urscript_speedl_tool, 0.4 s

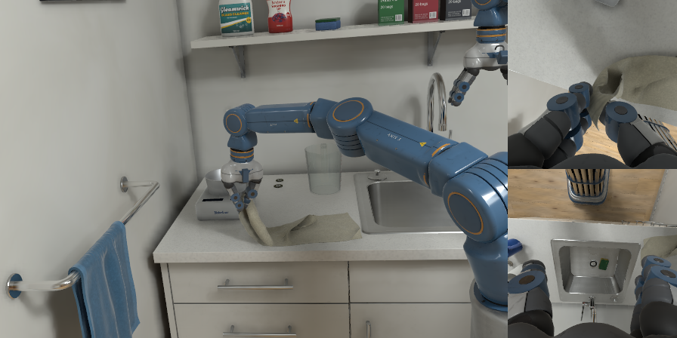R 507 235 1175, 0 100 0, -99 0 13, 115, tips 0 -72 116, 15 70 117, -15 70 117. L -70 483 1282, -9 99 9, 97 7 25, 0, tips 0 6 117, 16 -9 120, -16 -8 120. Camera 1514, -2 30 95, 100 8 0

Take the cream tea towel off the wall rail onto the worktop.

speedl(in_tool([0.000, 0.000, 0.000, 0.00, 0.00, 0.00]), a=5) # right
rq_move(0) # right
set_thumb([0.000, 0.000, 0.000]) # right
set_index([0.000, 0.000, 0.000]) # right
set_middle([0.000, 0.000, 0.000]) # right
speedl(in_tool([-0.008, -0.099, 0.127, 0.11, 0.20, 0.00]), a=5) # left
rq_move(255) # left
set_thumb([0.000, 0.000, 0.000]) # left
set_index([0.000, 0.000, 0.000]) # left
set_middle([0.000, 0.000, 0.000]) # left
